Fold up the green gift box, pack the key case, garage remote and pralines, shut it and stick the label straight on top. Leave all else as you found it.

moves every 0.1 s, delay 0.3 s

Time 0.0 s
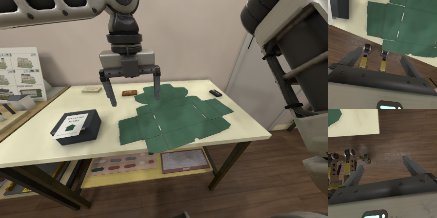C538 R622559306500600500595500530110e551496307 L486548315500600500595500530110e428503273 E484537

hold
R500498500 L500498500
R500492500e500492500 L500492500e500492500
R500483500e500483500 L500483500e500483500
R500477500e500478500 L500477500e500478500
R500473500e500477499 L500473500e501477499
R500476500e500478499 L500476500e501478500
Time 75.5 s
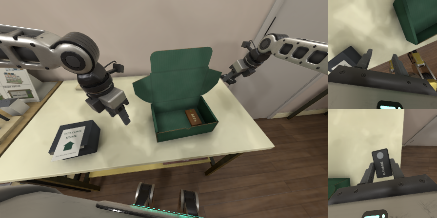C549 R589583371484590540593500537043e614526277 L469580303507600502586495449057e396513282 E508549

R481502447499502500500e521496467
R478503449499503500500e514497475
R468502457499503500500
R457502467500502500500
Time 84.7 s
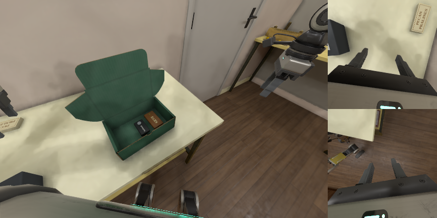C549 R598570329491600498554506584049e625519262 L377580293475596489460500592080e379546230 E508549

L499500499
hold
hold
hold
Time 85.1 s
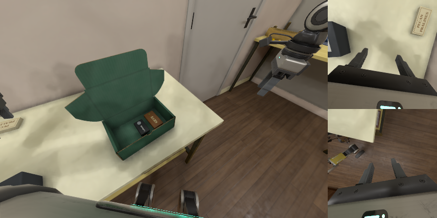C549 R597570330491600498553506585049e624518263 L376579291475596489459500591080e380546229 E508549

L487501505e499494502
L472502510e497484502
L462502514e497481507
L458503517e497482512
L455503519501500500500e498487517
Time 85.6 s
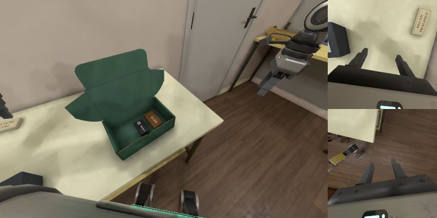C549 R597570330491600498553506585049e624518263 L370580293476596489459501591080e379543229 E508549

L454503518
L453502519
L453504518
L455508518501499500500
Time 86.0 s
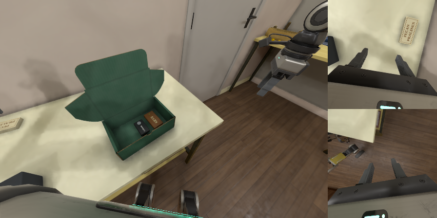C549 R597570330491600498553506585049e624518263 L353581299476597489459501591080e378537236 E508549

L458514517
L468524513
L479531508
L489529503
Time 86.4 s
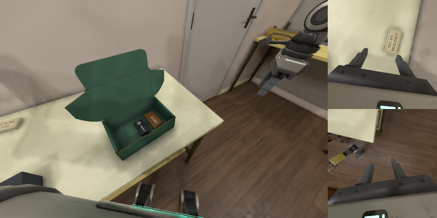C549 R597570330491600498553506585049e624519263 L334584306477597489458500591080e379533250 E508549

L496523501
L499513501
L500504501
hold
